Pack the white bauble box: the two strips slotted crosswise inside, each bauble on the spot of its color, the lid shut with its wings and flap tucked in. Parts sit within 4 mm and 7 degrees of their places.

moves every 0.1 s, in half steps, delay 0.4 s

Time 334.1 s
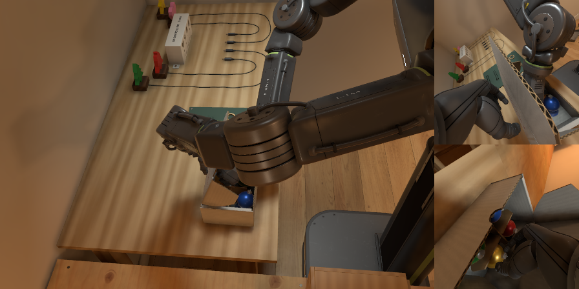C551 R483729408460578548449524418012t513522605i512557605m505537562r492534555l482533550e534646464 L473698395509596474495474404026t512487604i512434605m505463562r492466556l482467550e506608338

R501498506502498502500
R501498506
R501498506
R503496506502500500500
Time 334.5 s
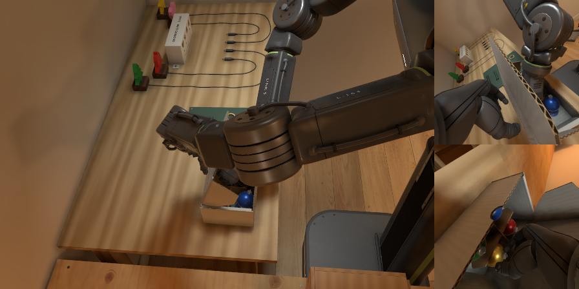C551 R483729409460578549449525418012t513522605i512557605m505537562r492534555l482533550e534646465 L473698395509596474495474404026t512487604i512434605m505463562r492466556l482467550e506608338

hold
R502498502
hold
hold
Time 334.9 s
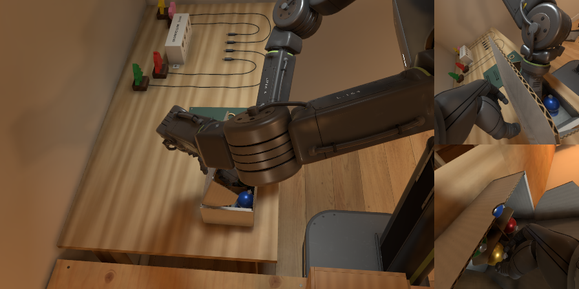C551 R483729410459577549449525418012t513522605i512557605m505537562r492534555l482533550e534646466 L473698395509596474495474404026t512487604i512434605m505463562r492466556l482467550e506608338

hold
L504500503500502500500
L504502503500504500500
L503504504500508500500
L503506504500508500500
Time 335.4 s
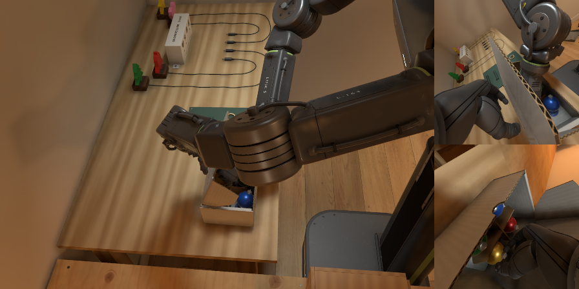C551 R483729410459577549449526418012t513522605i512557605m505537562r492534555l482533550e534646466 L473698395509596474495474404026t512487604i512434605m505463562r492466556l482467550e506608338

L501506504500510500500
L502506502500508500500
L502504502500506500500
hold
hold
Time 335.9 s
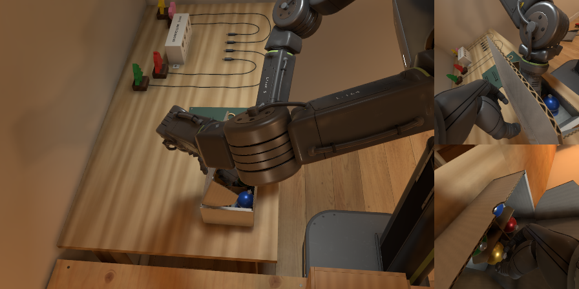C551 R483729410459577549449526418012t513522605i512557605m505537562r492534555l482533550e534646466 L473699396508596473491474404026t512487604i512434605m505463562r492466556l482467550e506610339

hold
hold
L506500499
hold
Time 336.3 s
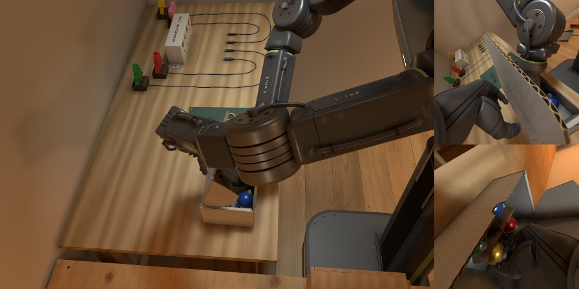C551 R483729410459577549449526418012t513522605i512557605m505537562r492534555l482533550e534646466 L473699396508596473488474404026t512487604i512434605m505463562r492466556l482467550e506611340

L508500499
hold
L506500499498502500500
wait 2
L504498501500500500500
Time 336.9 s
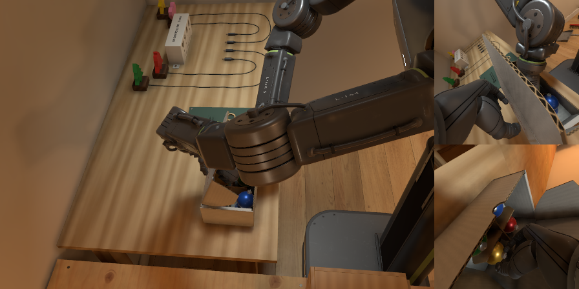C551 R483729410459577549449526418012t513522605i512557605m505537562r492534555l482533550e534646466 L473700396508596473488474404026t512487604i512434605m505463562r492466556l482467550e506611339

hold
hold
hold
L504500501
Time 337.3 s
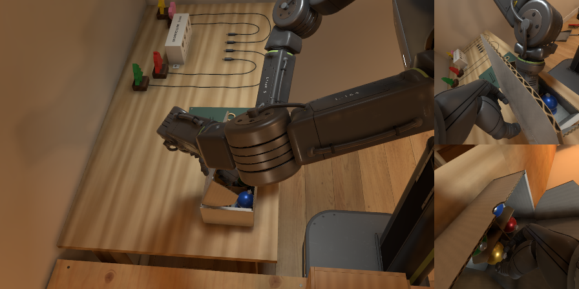C551 R483729410459577549449526418012t513522605i512557605m505537562r492534555l482533550e534646466 L474700396508596472487474404026t512487604i512434605m505463562r492466556l482467550e506611340

hold
L504500501502498500500
hold
hold
L504498501500500500500
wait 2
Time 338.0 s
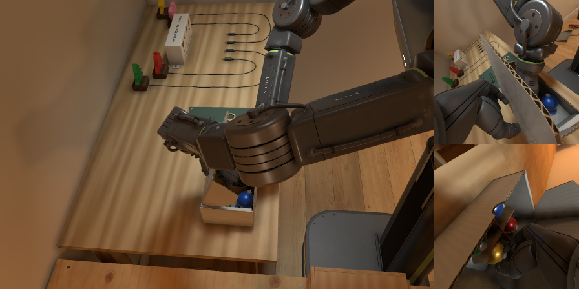C551 R483729410459577549449526418012t513522605i512557605m505537562r492534555l482533550e534646466 L474700396508596473488474404026t512487604i512434605m505463562r492466556l482467550e506611339

L504498503
L504498503498502502500
hold
L504498501
L504498501500500500500
hold
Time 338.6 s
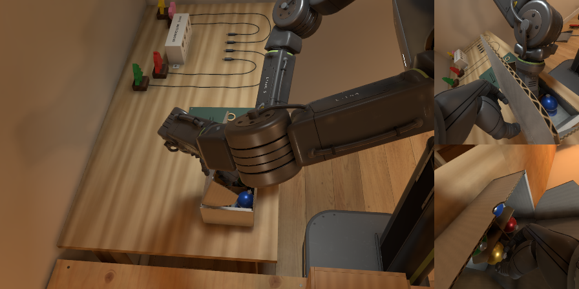C551 R483729410459577549449526418012t513522605i512557605m505537562r492534555l482533550e534646466 L474700396508596473488474404026t512487604i512434605m505463562r492466556l482467550e506611339

hold
Li501500500
L504500501
Li501500501
L504500499502498500500
hold
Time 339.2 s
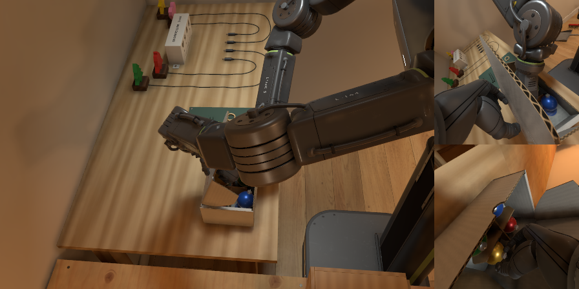C551 R483729410459577549449526418012t513522605i512557605m505537562r492534555l482533550e534646466 L474700396507596473487474404026t512487604i512434605m505463562r492466556l482467550e506611339

hold
L504498501500500500500
hold
hold
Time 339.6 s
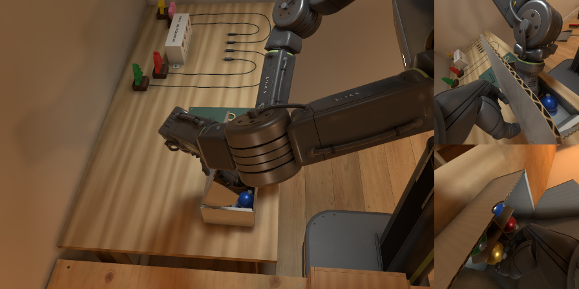C551 R483729410459577549449526418012t513522605i512557605m505537562r492534555l482533550e534646466 L474700396507596473488474404026t512487604i513434606m505463562r492466556l482467550e506611339

hold
R504498503
R503496504 Li500500499
R503496506
Re496492501
R503498506 L502500500
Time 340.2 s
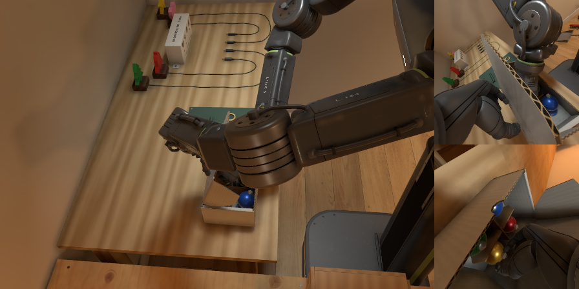C551 R483729410459577549449526418012t513522605i512557605m505537562r492534555l482533550e534646466 L474700396508596473488474404026t512487604i513435606m505463562r492466556l482467550e506611339

R503498506
hold
hold
hold
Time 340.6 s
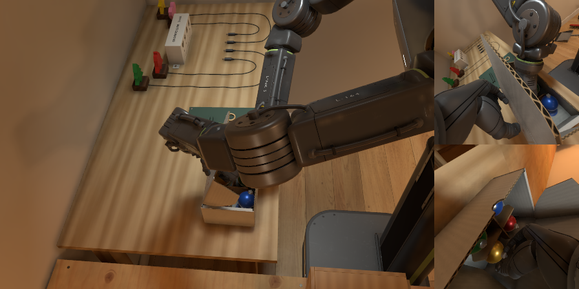C551 R483728411459577549449526418012t513522605i512557605m505537562r492534555l482533550e534645466 L474700396508596473488474404026t512487604i513435605m505463562r492466556l482467550e506611339

R503492496t500498500i500502500
R505486493t500492500i500508500
R512480487498504498500t500491500i500509500
R520476485499508496500
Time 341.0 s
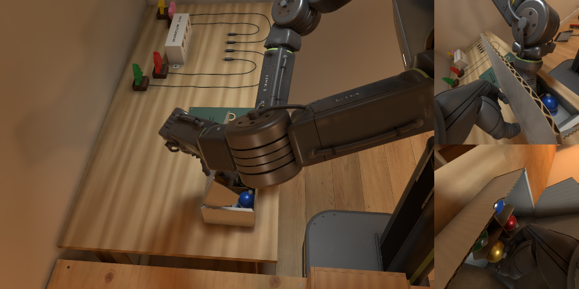C551 R483728412459577549449526418012t513522605i512557605m505537562r492534555l482533550e534645467 L474700396508596473488474404026t512487604i513435605m505463562r492466556l482467550e506611339

R529474480497510494500
R533474478497512492500
R535474479497514492500
R533476480497516490500
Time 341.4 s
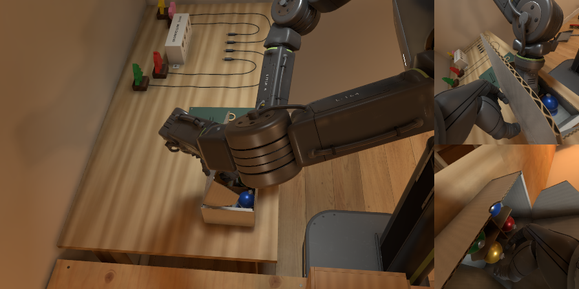C551 R484726410461577549448526418024t513514605i513565605m505537562r492534555l482533550e533644467 L474700396508596473488474404026t512487604i513435605m505463562r492466556l482467550e506611339

R526482483498518486500
R520486487499522480500
R513492492501524478500
R509494495501526476500
